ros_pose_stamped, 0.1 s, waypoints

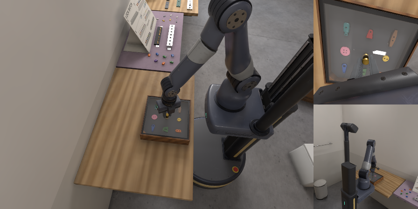R 379 111 72, 0 0 -100, -89 -45 0, 19. Base. Camera 382 596 871, 6 -56 -83, -99 -12 1
pose: {position: {x: 0.3785, y: 0.1113, z: 0.0723}, orientation: {x: -0.853, y: 0.522, z: -0.001, w: 0.001}}
gripper: {position: 0.0188}
base: {forward: 0.0000, left: 0.0000, turn_left: 0.000}

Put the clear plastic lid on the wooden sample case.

pose: {position: {x: 0.3780, y: 0.1118, z: 0.0709}, orientation: {x: -0.853, y: 0.521, z: -0.004, w: 0.009}}
gripper: {position: 0.0298}
base: {forward: 0.0004, left: 0.0004, turn_left: 0.000}
